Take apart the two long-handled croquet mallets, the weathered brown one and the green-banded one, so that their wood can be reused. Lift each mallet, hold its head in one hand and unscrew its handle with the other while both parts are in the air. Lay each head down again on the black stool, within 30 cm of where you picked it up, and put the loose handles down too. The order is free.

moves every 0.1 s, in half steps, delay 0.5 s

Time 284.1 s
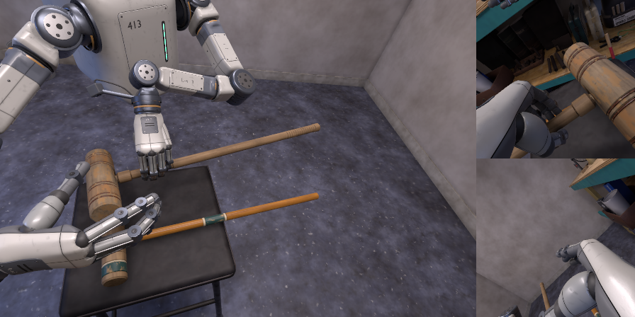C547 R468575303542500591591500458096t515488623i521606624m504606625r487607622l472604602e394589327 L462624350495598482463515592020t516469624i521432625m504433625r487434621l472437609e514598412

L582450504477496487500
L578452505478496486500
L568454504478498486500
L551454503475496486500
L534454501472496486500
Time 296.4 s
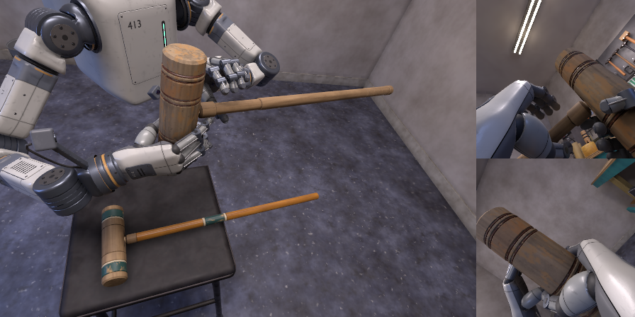C547 R486575342538484591591490460034t517526623i519591627m504558625r488574622l473593608e390607340 L503567346548508412499600509050t515487624i521421625m504421625r487420621l473418610e532596435

L502504528489510479500
L510506525484512475500
L514508523483512471500e520474547
L515508522483514471500
L515508519483514471500
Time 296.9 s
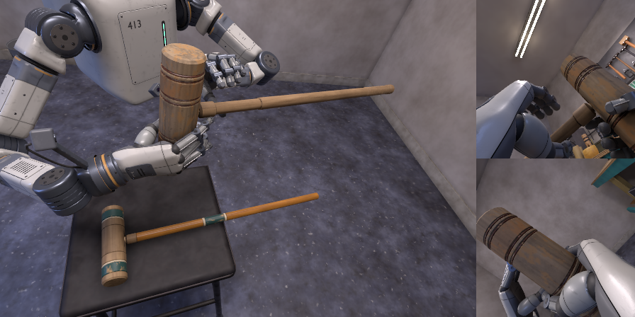C547 R486575342538484591591490460034t516527623i519592627m504558625r488574622l473594607e390607340 L501567351546504411503600506049t515486624i521421625m504421625r487420621l473418610e532596438

Ri504496501l499502499 L515508519484514473500
L515506519484514473500
L512506516487510478500
L508504509492508485500
L503502505495504490500
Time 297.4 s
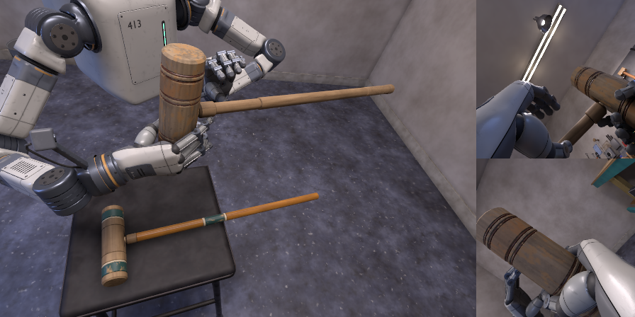C547 R486575342538484591591490460034t516527623i520592627m504558625r488574622l473594607e390607340 L504568358534481408527596491049t515486624i521421625m504421625r487420621l473418610e537591451

hold
Rt496518496i504496501m500494499
hold
hold
Lt504498501i500496500m500499501
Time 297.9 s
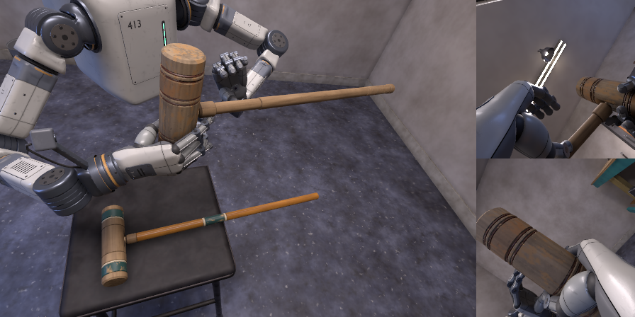C547 R486575342538484591591490460034t516527623i520592627m504558625r488574622l473595607e390607340 L506569362519466408544587477049t515486624i521421625m504421625r487420621l473418610e539586456

Lt529483498i501483499m500487502r500495501
Lt550460486i503455488m500461499r499480500l497493498
Lt549440468i504447478m500441487r497458493l493481493
Lt520432456i504457476m500444477r496447480l489466482
Lt489444460m500465478r496457477l491471482
Lt482469478i502491491r498477483l495482486
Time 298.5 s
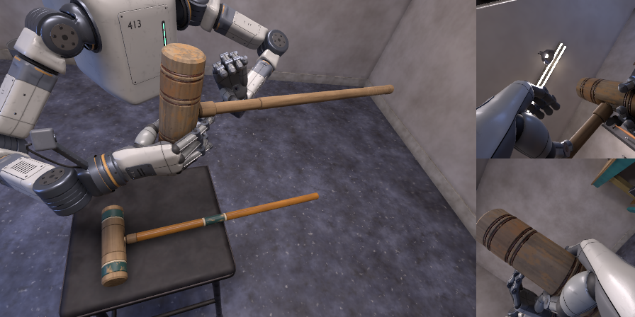C547 R486575342538484591591490460036t515526623i520593627m503559626r488574622l473595607e390607340 L506569362519465408545586476050t518485625i521419625m504420626r487420621l473418610e539586457

Lt490490493i500500499m500496496
Lt498499501i499517510m501509507r500502502l500499499
Rt498519495m501493497l498502499 Lt503504503i497540513m501534516r502521513l501509506
Lt503504504i497551505m501554511r503544514l504528511
Lt503504503i498541494m500551501r503552503l506542505
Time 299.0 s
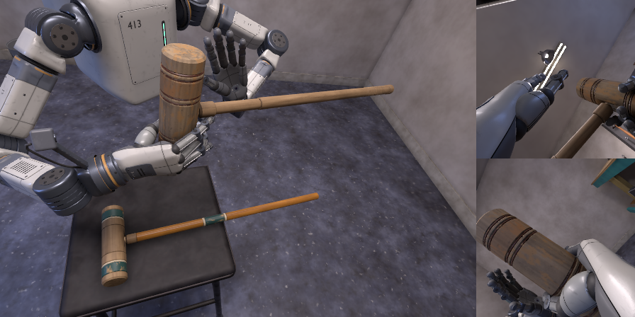C547 R486575342538484591591490460036t515526623i520593627m503559626r488574622l473595607e390607340 L506569362519465408545586476033t564402578i526359600m504350605r483360602l462384592e539586457

Lt505504502i499520493m500531495r502541493l505538495
Li500507497r501522493l503522492
Li500503498m500506496
Ll501503499
L504500496499502501500
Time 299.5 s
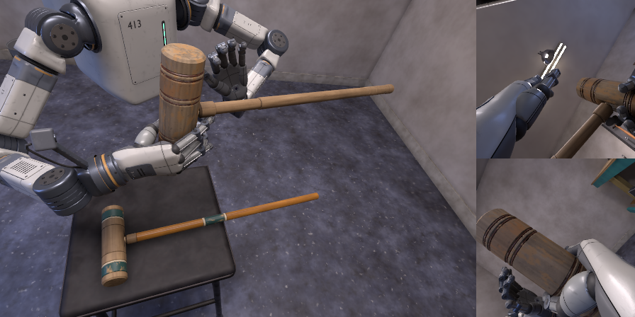C547 R486575342538484591591490460035t515526623i520593627m504559625r488574622l472595607e390607340 L506569362519465408545586476000t560401578i523406612m505393619r485390614l464400599e539586457

L509498487495502503500
L514498475491500508500
L522500463488500511500
L526500459485500511500
L524498457485500508500
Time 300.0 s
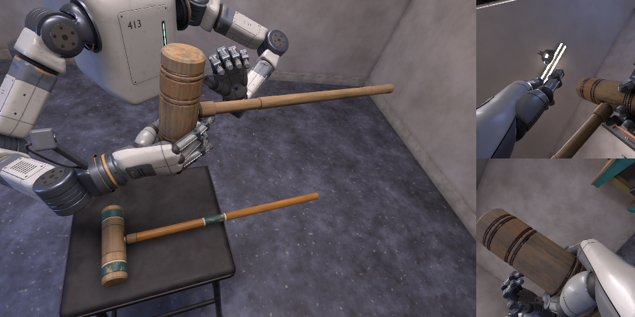C547 R486575342538484591591490460035t515526623i520593627m504559625r488574622l472595607e390607340 L506569362519465408545586476000t564404580i523420605m505416611r486421606l469431592e539586457

L519496458489500503500
L515492459491500498500e492496452
L513496464493498496500
L514504469493498496500
L514512475493498496500
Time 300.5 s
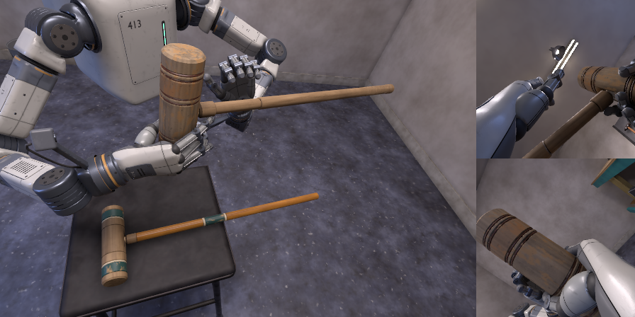C547 R486575342538484591591490460035t515526623i520593627m504559625r488574622l472595607e390607340 L512569353521457412538586467000t564404580i523420605m505416611r486421606l468432592e537590447

L514520481494498498500
L512520487496498496500
L508516491497500497500
L505510494499500499500
L503506497
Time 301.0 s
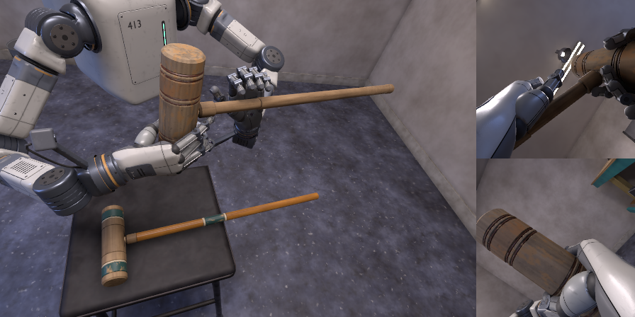C547 R486575342538484591591490460035t515526623i520593627m504559625r488574622l472596607e390607340 L516568344520449416540582460000t564404580i523420605m505416611r486421606l468432592e534591435

hold
R499496501501498496500 Lt500501501
hold
hold
R500496503l500502499 Lm500515492r501514492l501510493
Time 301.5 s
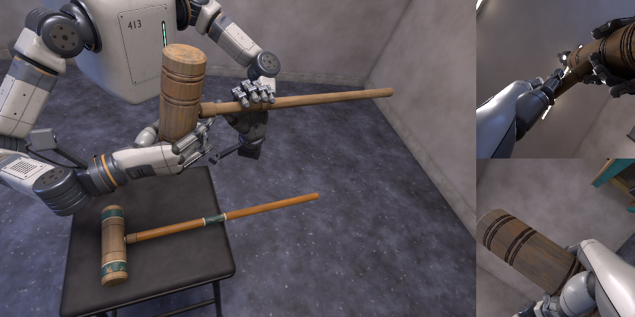C547 R486575342539484591591490460035t515526623i520593627m504559625r488574622l472596607e390607340 L518572341519446418542580457000t564404579i523419605m505416611r486421606l468432592e531593430

hold
Lm500514492r501513492l500500499
Lm500511490r501510490l499494504
Lm500510490r500509490
Lm500509489r500508489
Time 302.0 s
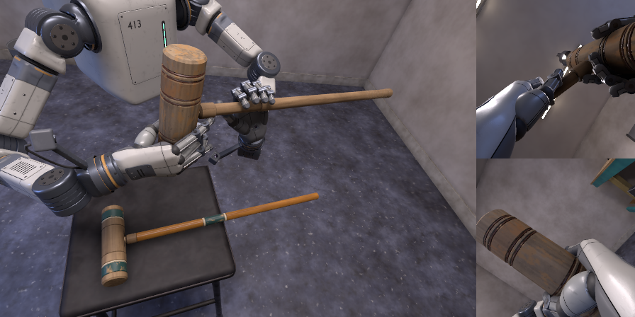C547 R486575342538484591591490460035t515526623i520593627m504559625r488574622l472596607e390607340 L518572341520446418542580457000t564404579i523419605m505416611r486422606l468432591e531593430

Lm500503496r500507489
Li500506496r500501499l501504497
Li500507495m500501498r500501499
Li500507496r500501498l501504497
Li500506497m500502497r500501498l500503498
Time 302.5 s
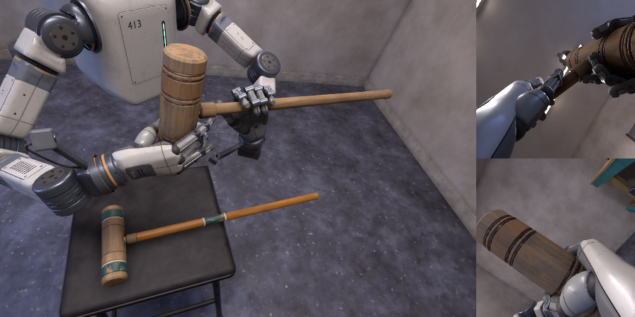C547 R486575342538484591591490460035t515526623i520593627m504559625r488574622l472597606e390607340 L518572341520446418542580457000t564404579i523419605m505439595r488443590l468434590e531593430

Li500506497m500502497r500502497l500503498
Li500506497m500502497l500503498
Li500506497m500502497l501503498e491522508
Lr500501498e484538515
Lm500502497r500501498l500501499e482540514
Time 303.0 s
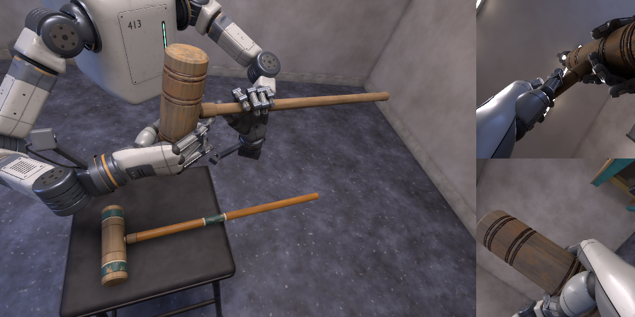C547 R486575342538484591591491460035t515526623i519593627m504559625r488574622l472597606e390607340 L518572341519446418542580457000t565404578i523424602m505442591r488447584l469438587e531593430

Li500503498r500501498l500501499e479538511
Li499503498r500501498l500501499e478536510
Lm500502497r500501498e476534508
Li500503498r500501498l500501499e478530504
Li500503498r500501498
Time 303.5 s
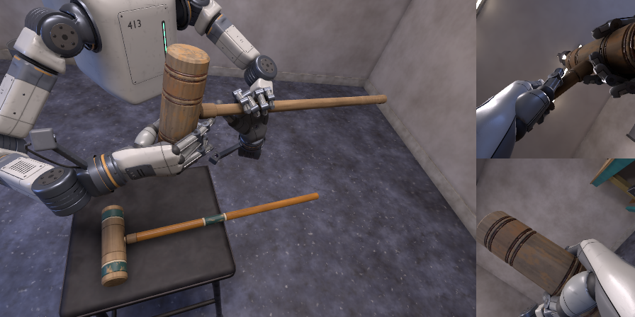C547 R486575342538485591591491460036t515527623i520595627m504559625r488574622l472597606e390606340 L519572341519446418542580457000t566404578i523430599m505445588r488449582l470442584e529597432

L500498500i500503498m500501497r500501498l500501499
Lm500501497r500501498
Li500503498r500501498l500501499
L500496497i500503498m500501497r500501498
Lr500501498l500501499
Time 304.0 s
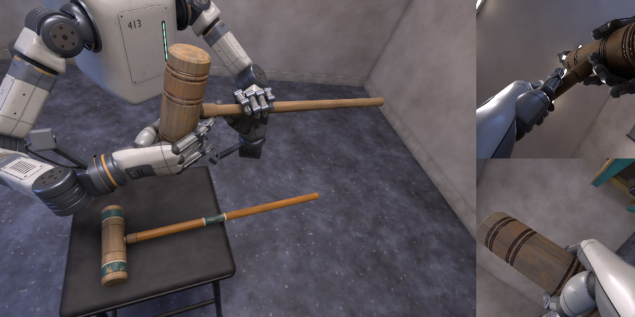C547 R486575342539484591591491460036t515527623i520596627m504559625r488574622l472597606e390607340 L518572341519446418542580457000t565404578i522431599m505447586r488451581l470443583e524606435

L499496499i500503498m500501497r500501498
Rt498517496m501492496l500502499 L499496499m500501497r500501498l500501499
L499496499i500503498m500501497r500501498
L499494499m500501497r500501498
Li500503498m500501497r500501498l500501499
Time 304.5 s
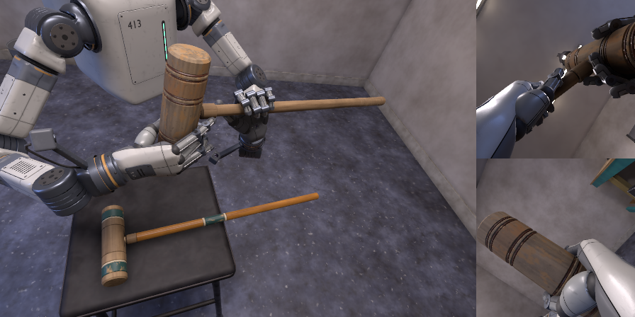C547 R486575342539484591591491460036t515527623i520596627m504559625r488574622l472597606e390607340 L518572341519446418542580457000t565404578i522434598m505448585r488453580l470444581e524606435

L500496497501500501500m500501497r500501498
L500496497504500504500i500503498m500501497r500501498
L499498499510500506500m500501497r500501498l500501499
L497502500518502510500i500503498m500501497r500501498
L497504500522502514500m500501497r500501498
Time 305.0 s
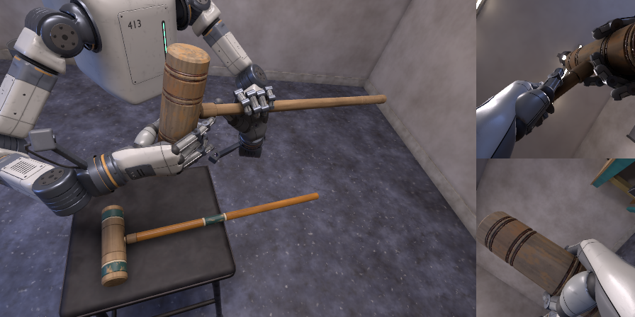C547 R486575342538484591591490460036t515527623i521596627m504559624r488574622l472598606e390607340 L518571341519446418542580457000t565404578i522436597m505450584r488454578l470445580e524606435

L497504500525502517500i500503498r500501498l501501499
L497504500525504517500i500503498m500501497
L497504500525504517500r500501497
L499504499526502515500i500502498m500501497l500501499
L497504500525502514500i500502498
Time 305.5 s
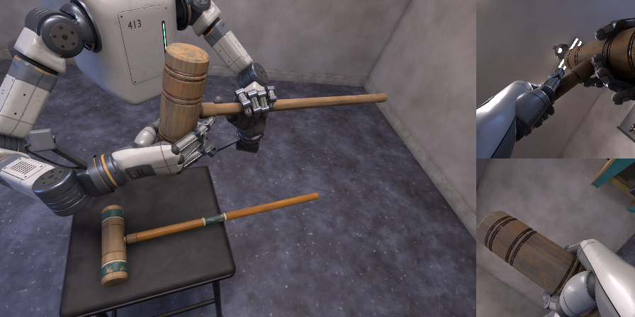C547 R486574342538483591591490460036t515527623i521596627m504559624r488574622l472598606e390607340 L518571340520455413537586464000t566404578i522439595m505451583r488456577l470447579e525606438

L497504500525502514500i500502498m500501497r500501498
L497506500526502515500i500502498l500501499
L499506501526502515500i500502498m500501497r500501497e489516522
L499506501529502518500i500502498
L499506501531502519500m500501497l500501499
